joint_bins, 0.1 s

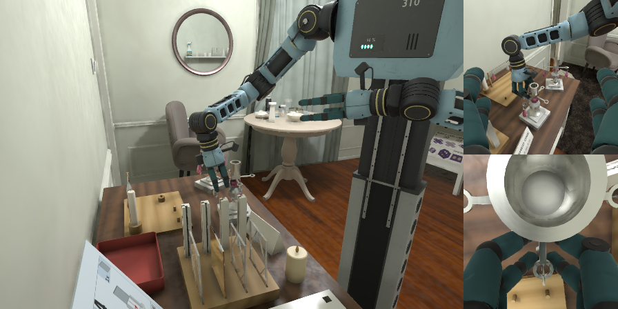R joints 1 46 -16 85 56 -86 -52, 352 -375 905, -19 15 -97, 53 85 3, 0, tips 19 -6 130, 19 7 130, -19 13 131, -19 -11 131. L joints 2 36 -50 134 -110 34 -134, 267 -98 1188, 7 -98 -17, -100 -8 0, 112, tips 19 66 131, 19 -66 131, -19 -66 131, -19 66 131. Torso joints 920. Base. Camera 926 262 1306, -66 -68 -32, -71 70 0

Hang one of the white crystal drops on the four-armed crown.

128 128 128 128 128 128 128 0 128 128 128 128 128 128 128 128 128 128 128 128 128 128 128 128 128 128 128 255 128 128 128 128 128 128 128 128 128 128 128 128 128 128 128 128
